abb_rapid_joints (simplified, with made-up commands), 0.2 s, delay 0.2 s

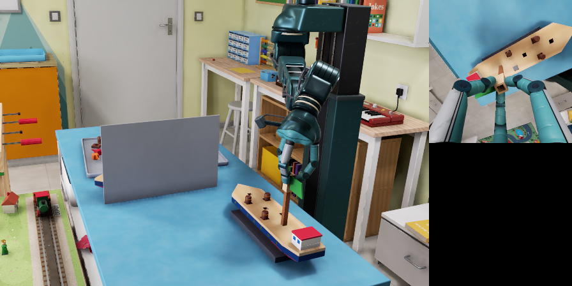R joints -77 74 47 -26 -84 -154, 291 611 192, 10 -1 -99, -73 -68 -7, 19, tips 0 -18 152, 15 9 152, -15 9 152. Torso joints 541. Base. Camera 690 1544 624, -21 -92 -34, -98 21 3
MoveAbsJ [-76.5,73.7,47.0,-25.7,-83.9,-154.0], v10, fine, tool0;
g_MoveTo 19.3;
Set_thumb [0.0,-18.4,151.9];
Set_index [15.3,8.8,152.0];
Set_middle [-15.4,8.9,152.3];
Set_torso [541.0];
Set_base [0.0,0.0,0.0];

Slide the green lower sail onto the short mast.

MoveAbsJ [-76.0,72.5,45.2,-24.8,-81.8,-153.0], v100, fine, tool0;
g_MoveTo 4.3;
Set_thumb [0.0,-9.7,147.9];
Set_index [12.4,2.9,149.0];
Set_middle [-9.4,0.6,148.2];
